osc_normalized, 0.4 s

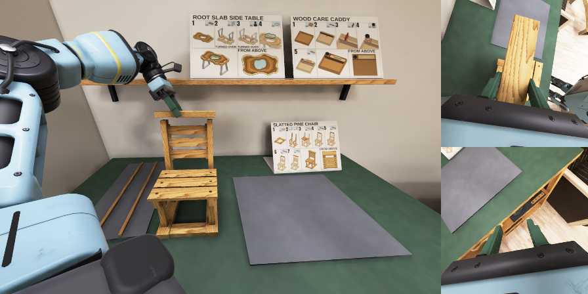R 456 -214 226, 55 16 -82, 28 -96 -1, 52. L 466 544 392, 25 -46 -85, -69 -71 18, 54. Base. Head 43 26. Camera 174 63 518, 66 61 -44, 68 -73 0

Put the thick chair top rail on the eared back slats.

[0.000, 0.000, 0.000, 0.000, 0.000, 0.000, 0.06, 0.019, 0.018, -0.015, 0.000, 0.000, 0.000, 0.21, 0.000, 0.000, 0.000, 0.000, 0.000]
